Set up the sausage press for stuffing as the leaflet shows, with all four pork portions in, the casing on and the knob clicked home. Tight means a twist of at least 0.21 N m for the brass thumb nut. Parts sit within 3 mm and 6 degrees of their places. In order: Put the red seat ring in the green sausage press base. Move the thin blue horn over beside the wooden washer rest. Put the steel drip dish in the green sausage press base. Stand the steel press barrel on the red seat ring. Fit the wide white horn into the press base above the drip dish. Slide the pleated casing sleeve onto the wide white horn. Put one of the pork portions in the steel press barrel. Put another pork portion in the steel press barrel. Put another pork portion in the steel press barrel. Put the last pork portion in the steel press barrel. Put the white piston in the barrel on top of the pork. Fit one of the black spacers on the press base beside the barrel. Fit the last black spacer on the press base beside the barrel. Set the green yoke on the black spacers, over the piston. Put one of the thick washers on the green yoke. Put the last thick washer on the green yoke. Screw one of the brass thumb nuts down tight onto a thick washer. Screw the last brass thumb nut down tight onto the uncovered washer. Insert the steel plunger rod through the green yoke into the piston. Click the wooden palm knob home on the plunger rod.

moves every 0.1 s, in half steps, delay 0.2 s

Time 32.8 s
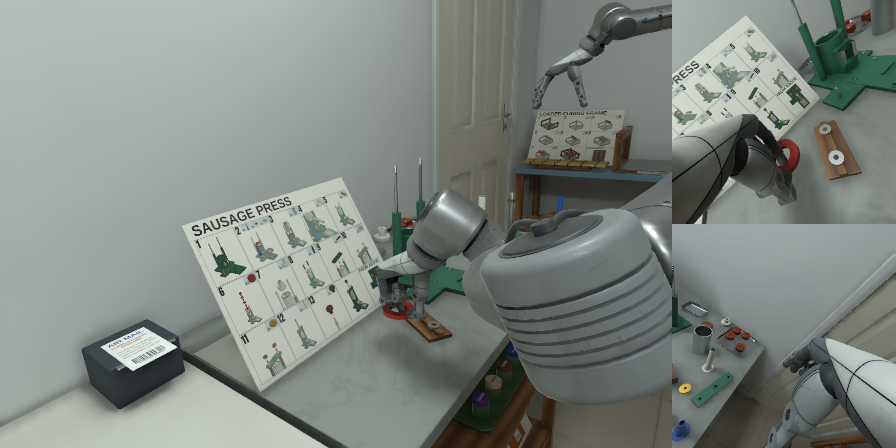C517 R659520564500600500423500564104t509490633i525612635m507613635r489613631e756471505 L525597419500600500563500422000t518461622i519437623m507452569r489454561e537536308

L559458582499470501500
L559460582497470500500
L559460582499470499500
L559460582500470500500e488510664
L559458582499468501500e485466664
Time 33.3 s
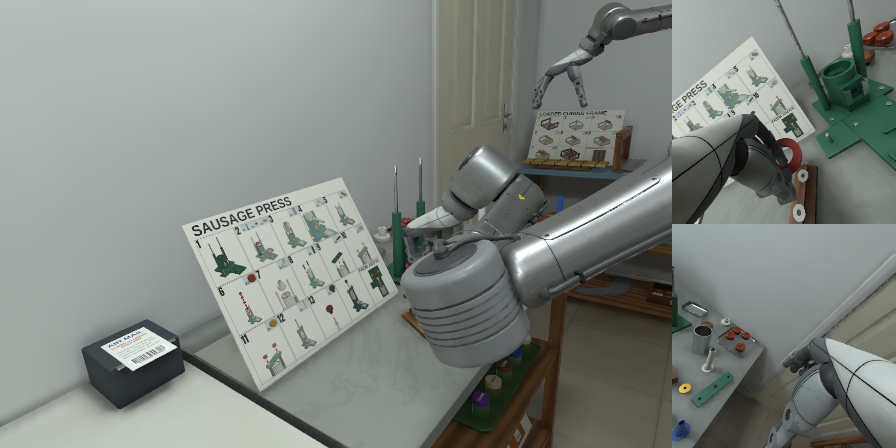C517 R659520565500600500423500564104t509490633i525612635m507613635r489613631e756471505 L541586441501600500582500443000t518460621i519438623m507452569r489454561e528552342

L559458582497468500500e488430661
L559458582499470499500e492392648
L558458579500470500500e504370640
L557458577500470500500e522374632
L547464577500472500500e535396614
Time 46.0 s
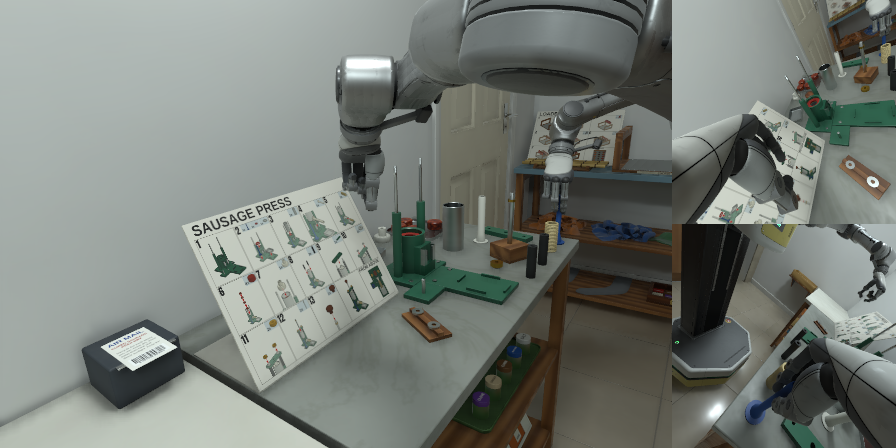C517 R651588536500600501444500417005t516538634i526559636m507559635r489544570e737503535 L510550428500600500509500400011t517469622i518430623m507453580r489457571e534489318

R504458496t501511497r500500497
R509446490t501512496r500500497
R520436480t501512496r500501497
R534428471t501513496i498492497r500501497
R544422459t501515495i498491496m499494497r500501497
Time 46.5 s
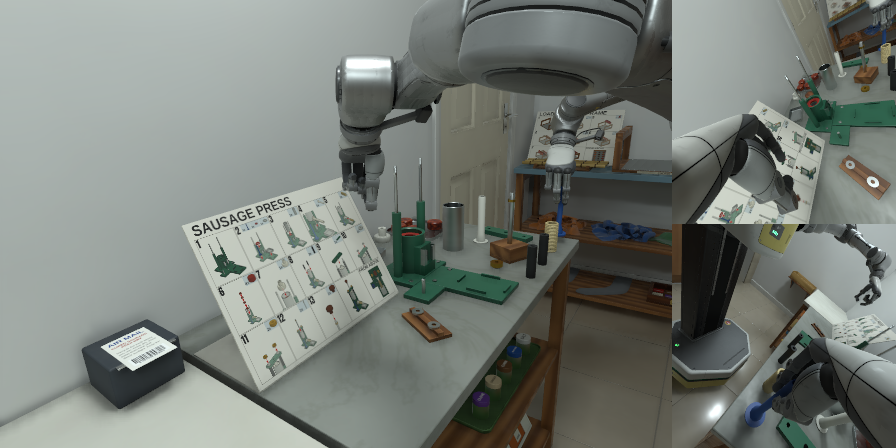C517 R652581535500600501444501417004t517538634i526559636m507558635r489544566e739498532 L510550428500600500509500400011t517469622i518430623m507453580r489457571e534489318

R548418452t501516494i498490496m499493496r500501497
R526422443t501516494
R488436433t501516495m500493497r500501499
R449460434t501515495
R422486444t501514495
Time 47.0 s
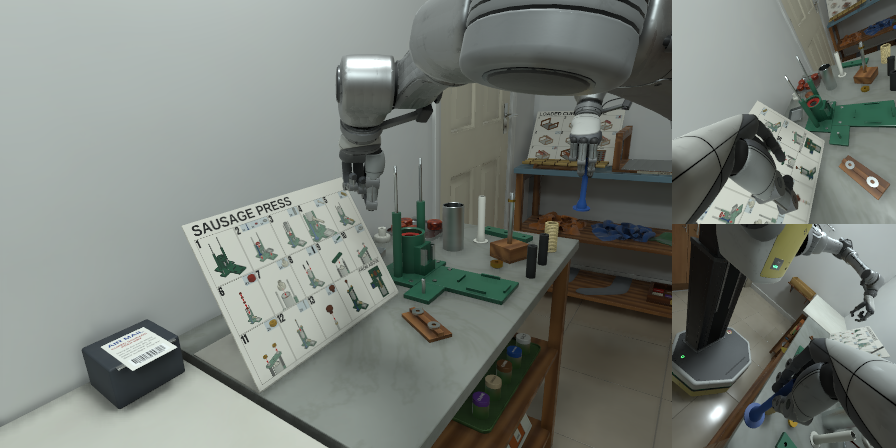C517 R661560524499600502444501417002t517540633i526558635m506558635r489545561e750483520 L511550428500600500509500400011t517469622i518430623m507453580r489457571e534489318

R405504450t501514495
R400510453t501514495e418558574
R400510453t501514495e403558569
R399510451t501514495e396558563
R399512451t501514495e391554553
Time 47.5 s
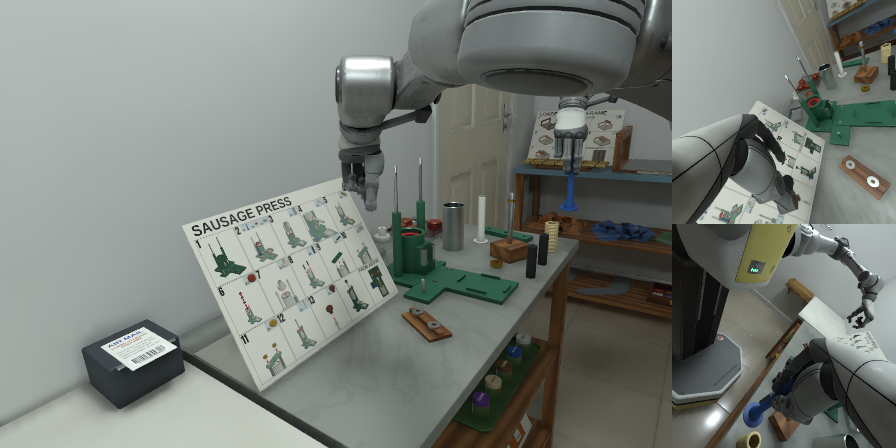C517 R640556510501600501444501417002t517540634i527558635m506558635r489546561e737493533 L510550428500600500509500400011t517469622i518430623m507453580r489457571e534489318

R399510451t501514495
R400510453t501514495
R400512453t501514495
R401512452t501514495
R401510452t501514495
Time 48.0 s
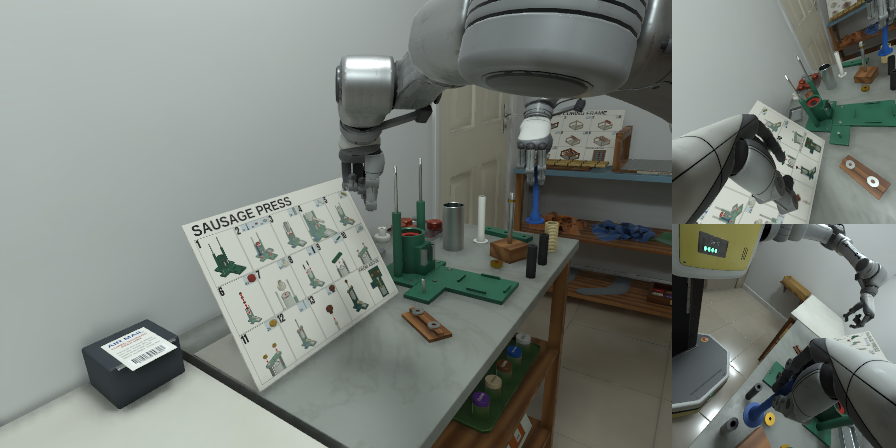C517 R613559497501600501444501417002t517540634i527558635m506558635r489546561e707507546 L510550428500600500509500400011t517469622i518430623m507453580r489457571e534489318

R401510452500502503500t500514495e382528497
R398510452t500514495e382522488
R398512452t500514495e386520481
R401512452t500514495
R402510453t500514495m500492496
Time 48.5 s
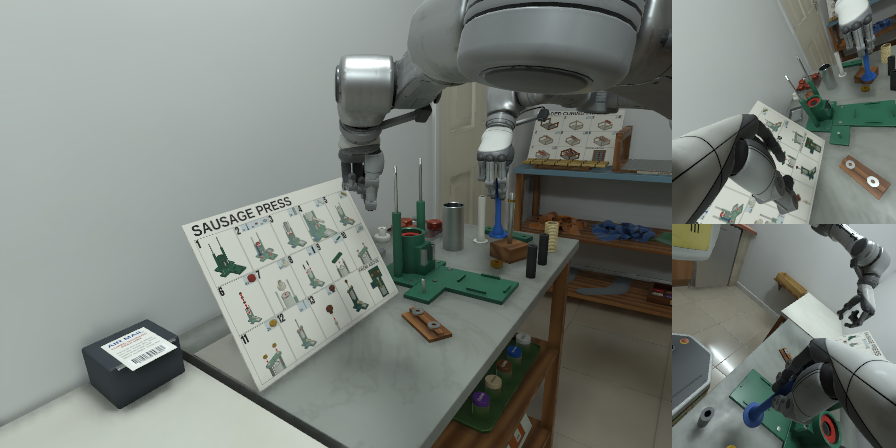C517 R586562485501600500444501417002t517540634i527558635m506558635r489546561e675515547 L510550428500600500509500400011t517469622i518430623m507453580r489457571e534488318

R402512453t500514495
R401512455t500514495
R404512455t500514495
R413512460t500515495e418508451
R427514465t500515495e429506453
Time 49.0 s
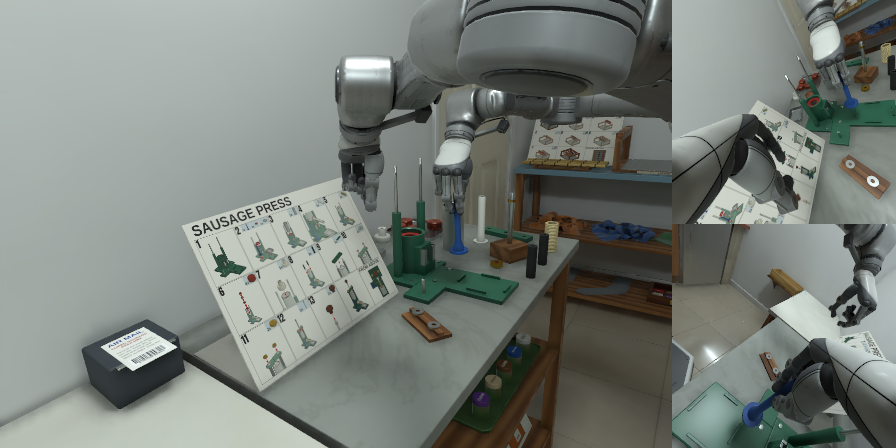C517 R559566473501600500444501417002t517540634i527558636m507558635r489546561e647519537 L510550428500600500509500400011t517469622i518430623m507453580r489457571e534489318

R448518475t500515495
R472528486t501515495
R488528495t501515495
R497520497t500512496i497491497m499494497r500501499
R499510499t500510497i497493498m499495497
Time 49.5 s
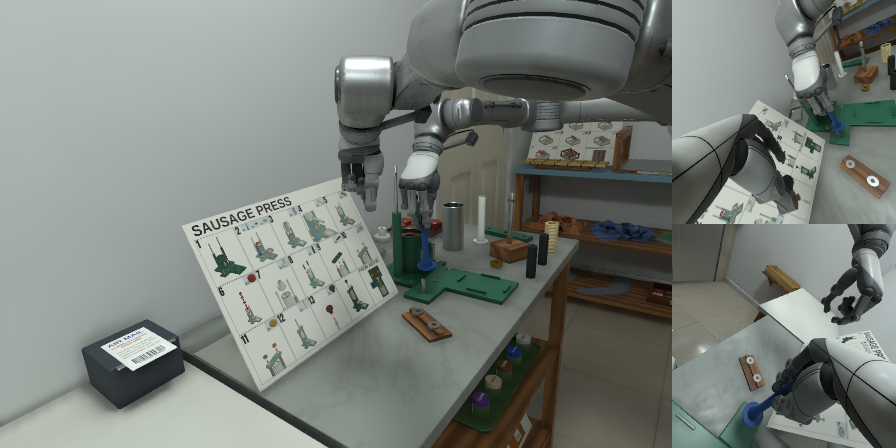C517 R541571465501600500444501417003t517540634i527558635m507558635r489546561e631522527 L510550428500600500509500400011t517469622i518430623m507453580r489457571e534489318

R500504497t500510497
R501502499t500510497
Rt500510497i498492497
Rt501511497
Rt501511496
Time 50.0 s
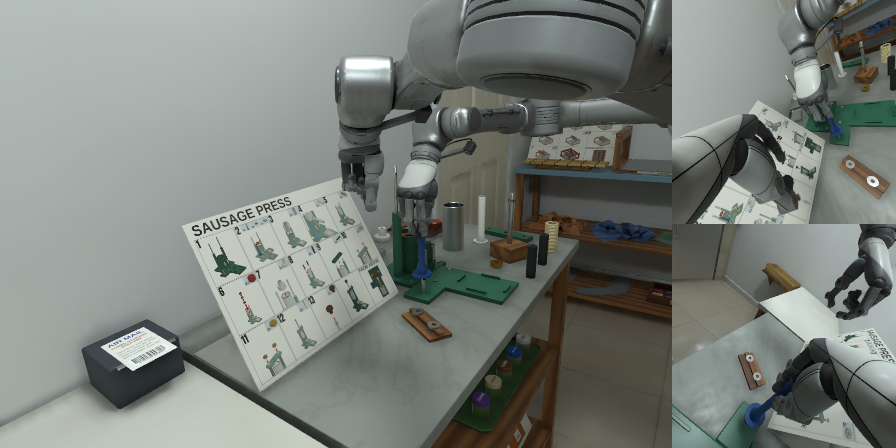C517 R540574464500600500444501417003t517539634i526559636m506558635r489547560e630524526 L510550428500600500509500400011t517469622i518430623m507453580r489457571e534489318

Rt501511496i498493497m500496498
Rt501511496
Rt501511497
Rt501510497m500495498
Rt501510497
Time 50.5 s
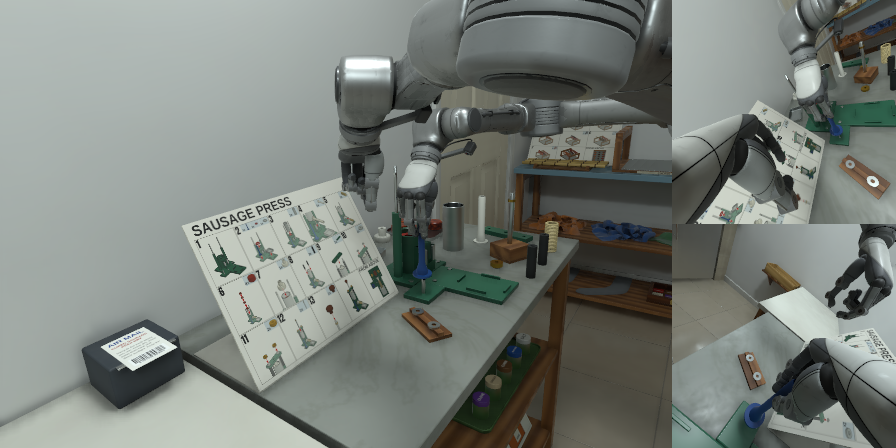C517 R540574464500600501444501417003t517539634i526559636m506559635r489547560e630524526 L510550428500600500509500400011t517469622i518430623m507453580r489457571e534489318

R504498501t501511497
Rt501511497
Rt501511497
Rt501511497
Rt501511496
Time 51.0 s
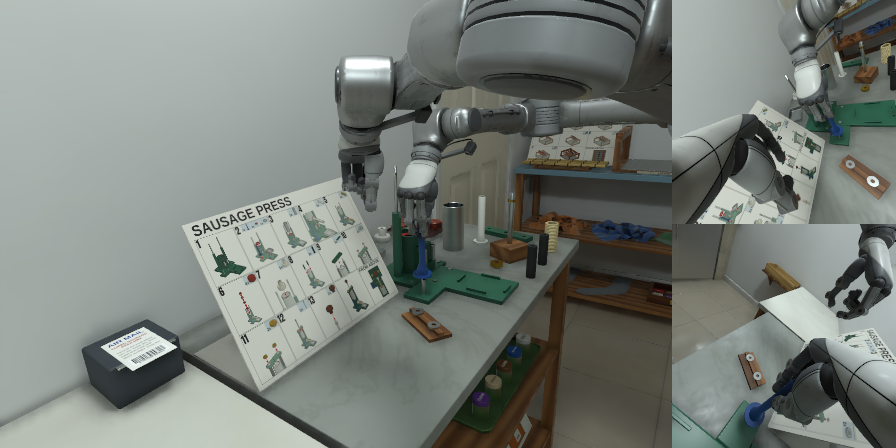C517 R540574464500600501444501417003t517539634i526559636m506558635r489547560e630524526 L510550428500600500509500400011t517469622i518430623m507453580r489457571e534489318

R503498500499500501500t501511496
R506498502496500502500t501511496
R506498505493500502500t501510497
R507500507493500502500t501510497
R507502507493500502500t501510497
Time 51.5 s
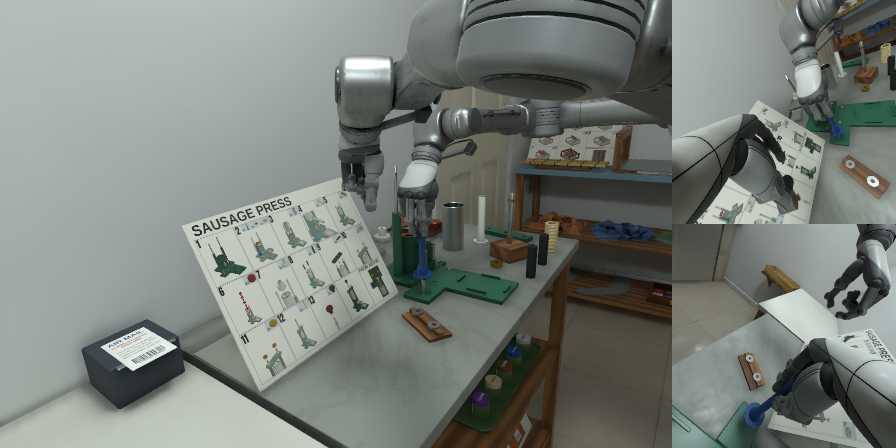C517 R541574465499600499444498417003t517539634i526559636m506559635r489547560e631525527 L510550428500600500509500400011t517469622i518430623m507453580r489457571e534489318

R507504504t501511497
R504508501499500501500t501511497
R503510500t501511497
R503510500t501511496
R503508500t501511496
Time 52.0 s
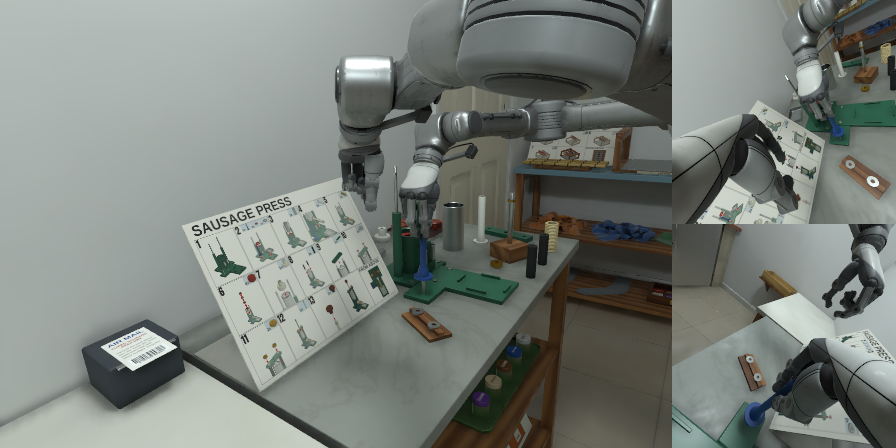C517 R541576466498600495444494417003t517539634i526559636m506558635r489547560e633528528 L510550428500600500509500400011t517469622i518430623m507453580r489457571e534489318

R504508498t501511496
R504510498t501510497
R503510500t501510497
R501508501t501510497
R503508500t501511497
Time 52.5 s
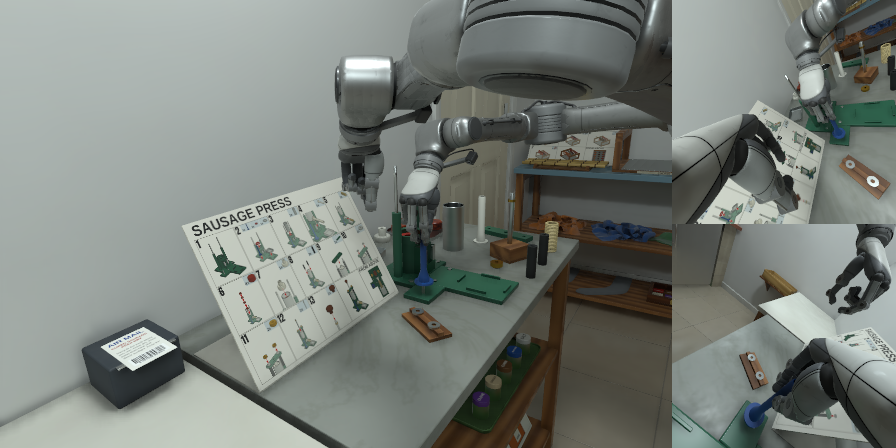C517 R541579465498600495444494417003t517539634i526559636m506558635r489547560e634530528 L510550428500600500509500400011t517469622i518430623m507453580r489457571e534489318

R503508500t501511497
R503508500t501511497
R503510500t501511496
R503510500t501511496
R503508500t501511496
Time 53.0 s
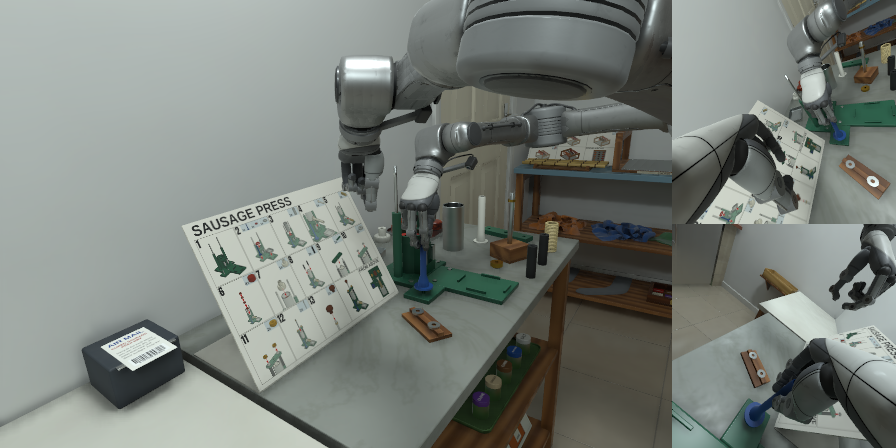C517 R541582465498600495444495417003t517539634i526559636m506558635r489547560e634531528 L510550428500600500509500400011t517469622i518430623m507453580r489457571e534489318

R503508500t501510497
R503508500t501510497
R503508500t501510497
Rt501511497
R503500500t501511497
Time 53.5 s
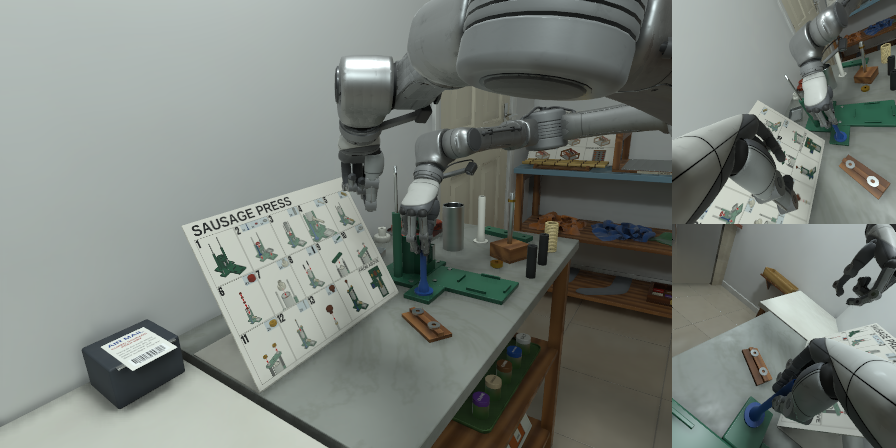C517 R541585465498600495444494417003t517539634i526559636m506558635r489547560e634533528 L510550428500600500509500400011t517469622i518430623m507453580r489457571e534489318

Rt501511497
Rt501511496
Rt501508497i499494498m500496498
R504496501t500503499i500498499m500499499
R504494501t500499500i500501500m500501500
R501492501
R501490501t500499500i499501500m500501500
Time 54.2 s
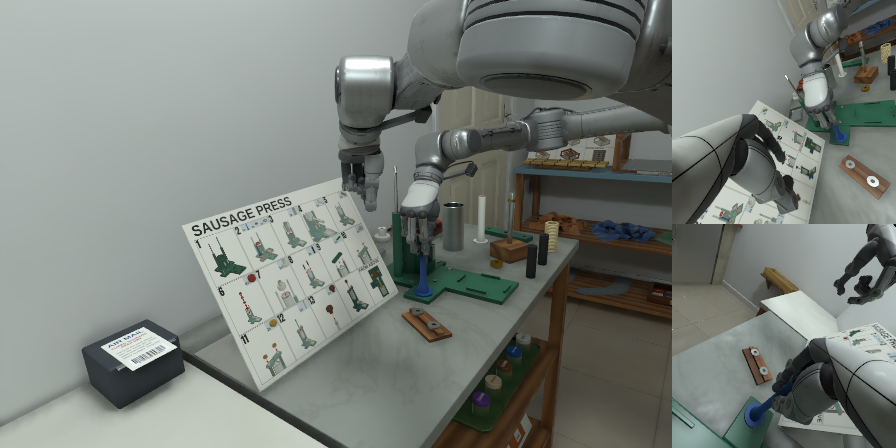C517 R541585465498600495444494417004t517539634i526559636m506559635r489547560e634534528 L510550428500600500509500400011t517469622i518430623m507453580r489457571e534489318

R503478500t500499500i499501500m500501500e497484500
R504464501t500497500i499503500m500503500e496474502
R503452503t499493500i500509499m500509500r500498503
R504446504t499491500i500512499m500512500r500497506
R504440504t498490500i500512500m500512500r500497508
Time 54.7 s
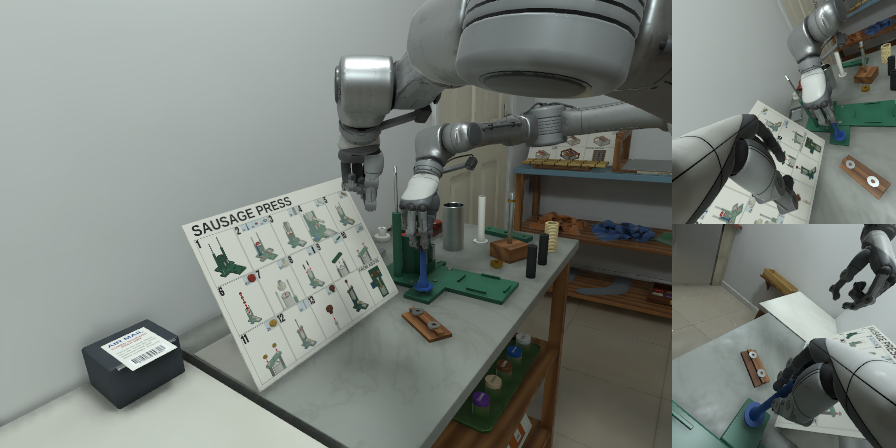C517 R541581466498600495444494417009t516536634i525562636m506561635r489547560e634530528 L510550428500600500509500400011t517469622i518430623m507453580r489457571e534489318

R507442507499502499500t498490500i500510500m501511500r500498507
R511440512497506500500t498489500i500510500m501510500r500500505
R515438522496508499500t498489500i500510500m500511500r500500503
R522430536491516498500t498488500i500511500m500511500r500500502
R530424548488522495500t498489500i500511500m500511500e543462530
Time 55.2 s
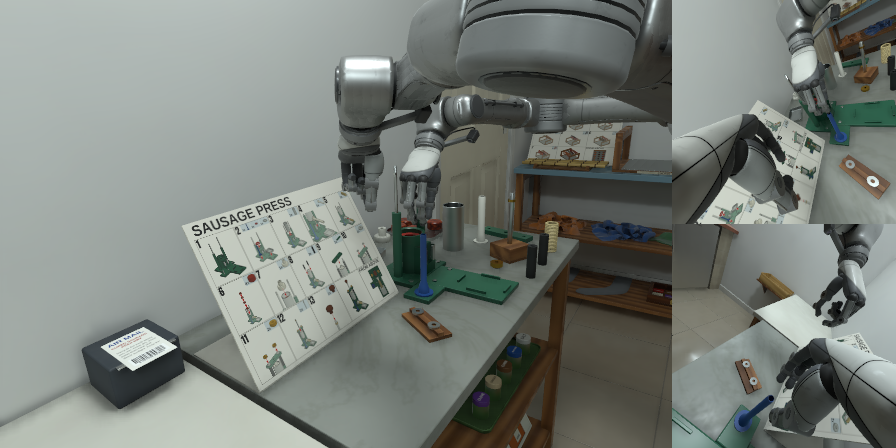C517 R542566468498600494442494419040t514522634i525578635m507578635r489543569e635522530 L510550428500600500509500400011t517469622i518430623m507453580r489457571e534489318

R536418556487526494500t498489500i500511500m500511500
R536416559487528494500t498489499i500511500m500511500
R535416560486528495500t498489499i500511500m500511500
R533422562484530494500t498489499i500511500m500511500
R528438565484530494500t498490500i500509500m500511500
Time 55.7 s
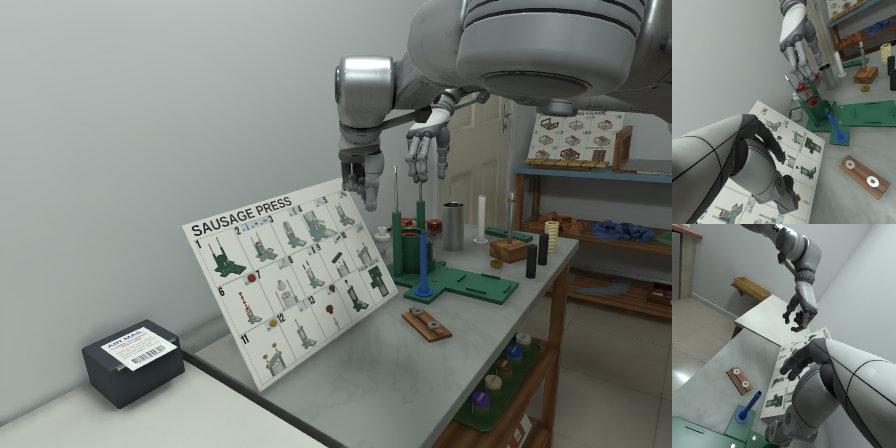C517 R550545480499599484426489433075t511505634i525596636m507596635r489543571e648512538 L510550428500600500509500400011t517469622i518430623m507453580r489457571e534489318

R517458566484532494500t499494500i500506500m500507500e543480514
R502486566483532493500i500503500
R490512569484532494500t500501500
R476540567484532494500
R467560561486532495500
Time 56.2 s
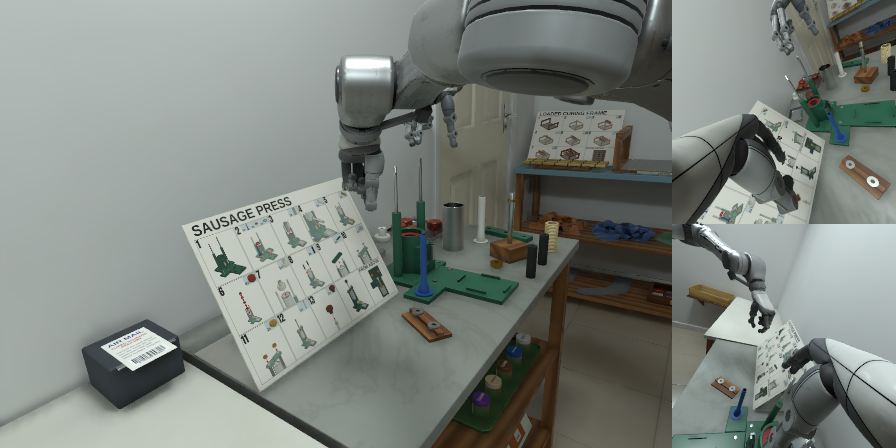C517 R555531497498595469410485460101t509492634i526609635m507609635r489543571e661506543 L510550428500600500509500400011t517469622i518430623m507453580r489457571e534489318

R462574557486530495500
R461580556487528497500e484540497
R458582556488528495500
R459580555488530495500
R459582555487530497500
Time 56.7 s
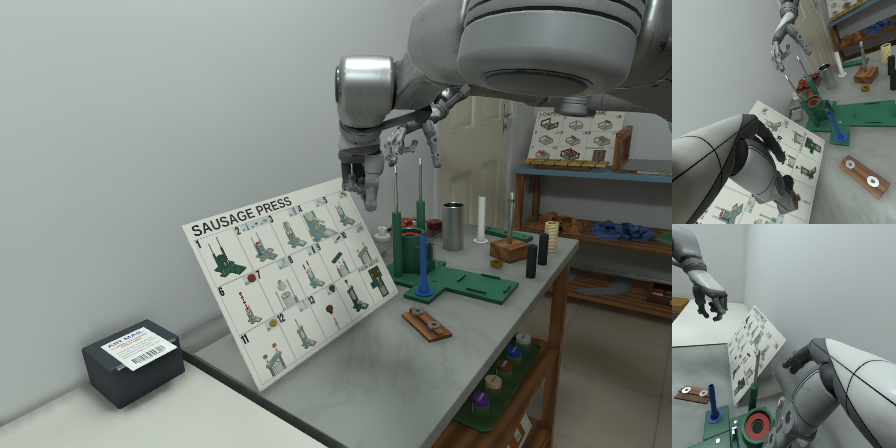C517 R545547513493590457401487489101t509493634i526610635m507610635r489543571e661516543 L510550428500600500509500400011t517469622i518430623m507453580r489457571e534489318

R459582555487528497500
R459582555487528497500
R459580555490530496500
R461580553490530496500
R462576549490528496500e449536468
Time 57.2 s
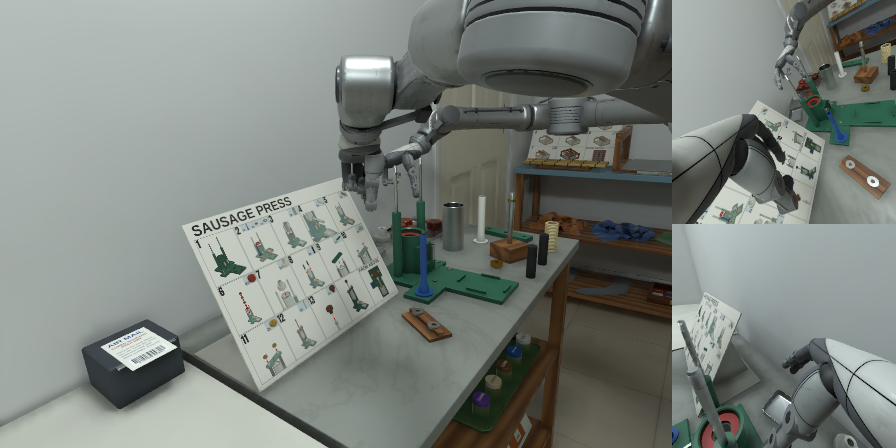C517 R533569529485584448402493517101t509493634i526610636m507610635r489543571e653528540 L510550428500600500509500400011t517469622i518430623m507453580r489457571e534489318

R465570536491524498500e450532466
R471560520494518498500
R480550501496512499500
R488534489
R494520486501504501500
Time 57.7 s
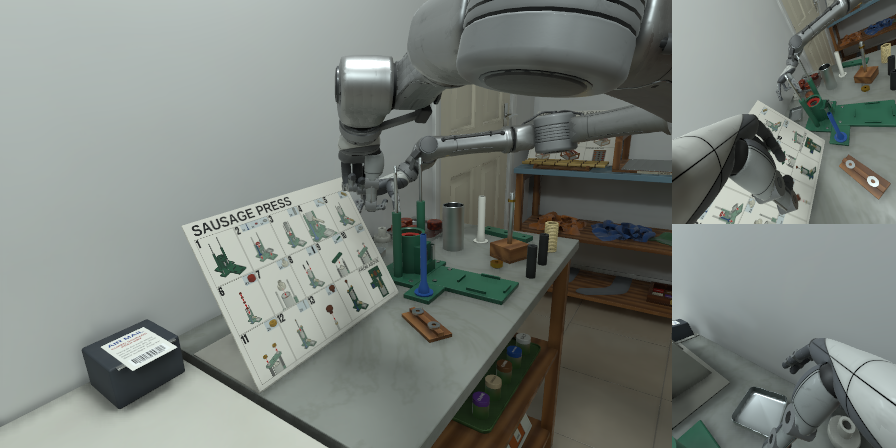C517 R522589540476579444408500539101t509493634i526610636m507610635r489543571e642537532 L510550428500600500509500400011t517469622i518430623m507453580r489457571e534489318

R498512490
R501506496
R503502497 L503498500
R503500497500500500500
hold
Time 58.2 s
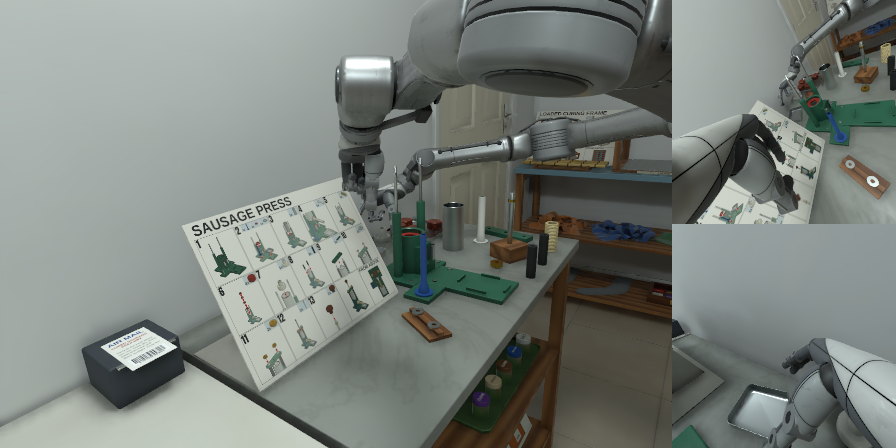C517 R520595538474579444409500542101t509493634i526610636m507610635r489543571e640541530 L510550428500600500509500400011t517469622i518430623m507453580r489457571e534489318

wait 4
R504496498
hold
hold
hold
R500508492
R495520482
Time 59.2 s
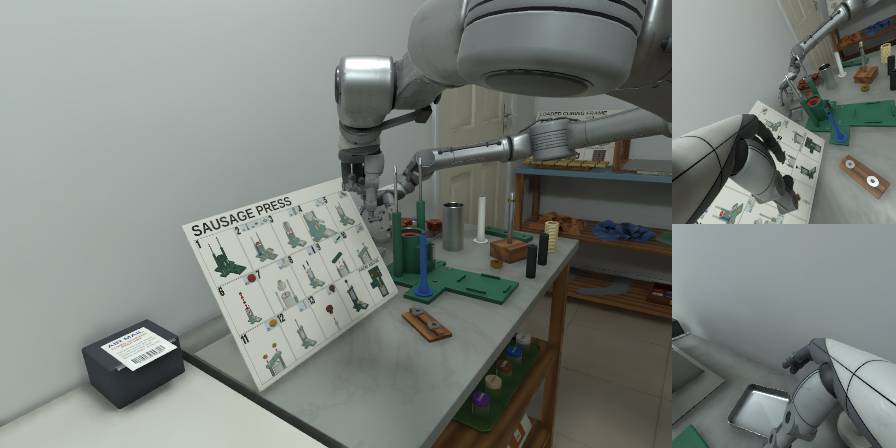C517 R520595538474579444409500542101t509493634i526610636m507610635r489543571e640541530 L510550428500600500509500400011t517469622i518430623m507453580r489457571e534489318

R492530476
R490534472500502500500
R491532474
R492528476
R493526481
